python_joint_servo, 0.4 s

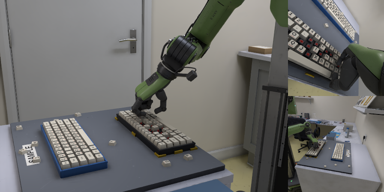R joints -27 38 133 -96 51, 273 -357 44, -29 -16 -94, 79 -60 -13, 13, tips 17 27 106, 17 67 107, 6 43 74, -10 40 66. Torso joints 790. Base. Camera 994 187 364, -75 -60 -28, -62 78 1
arm.servo_j([-0.477, 0.665, 2.319, -1.674, 0.894])
arm.gripper.move(0.013)
arm.move_thumb(0.017, 0.027, 0.106)
arm.move_index(0.017, 0.067, 0.107)
arm.move_middle(0.006, 0.043, 0.074)
arm.move_ring(-0.010, 0.040, 0.066)
torso.move(0.790)
base.move(0.000, 0.000, 0.000)

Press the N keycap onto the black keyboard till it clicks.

arm.servo_j([-0.490, 0.662, 2.295, -1.630, 0.895])
